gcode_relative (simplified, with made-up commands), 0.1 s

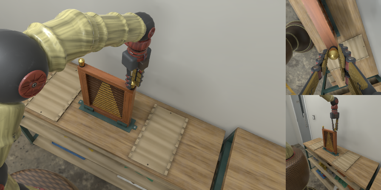R 582 -88 369, 0 0 -100, 93 -37 0, 24. Base. Camera 72 -278 1103, 54 15 -83, 42 -90 12

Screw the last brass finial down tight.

G91 G1 X-0.2 Y0.6 Z-0.1 A0.0 B0.0 C-11.7 S14.1
